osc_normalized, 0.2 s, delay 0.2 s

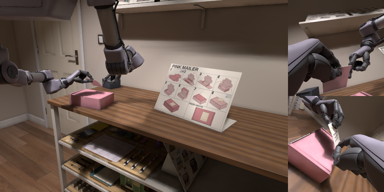R 530 -157 922, 6 23 -97, 24 94 24, 0, tips 33 78 95, 26 110 121, 5 40 64, -11 38 59, -27 36 55. L 495 -24 962, 41 -83 -38, -47 17 -87, 0, tips 16 -42 124, 21 -54 125, 5 -55 125, -12 -43 56, -28 -40 51. Base. Camera -642 -417 1217, 96 5 -29, 6 -100 2

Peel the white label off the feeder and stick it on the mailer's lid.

[0.003, 0.006, -0.008, -0.004, -0.001, 0.001, 1.00, 0.000, 0.000, 0.000, 0.000, 0.000, 0.000, 0.000, 0.000, 0.000, 0.000, 0.000, 0.000, 0.000, 0.000, 0.000, -0.032, 0.008, -0.099, 0.000, 0.000, 0.000, 1.00, 0.000, 0.000, 0.000, 0.000, 0.000, 0.000, 0.000, 0.000, 0.000, 0.000, 0.000, 0.000, 0.000, 0.000, 0.000, 0.000, 0.000, 0.000]
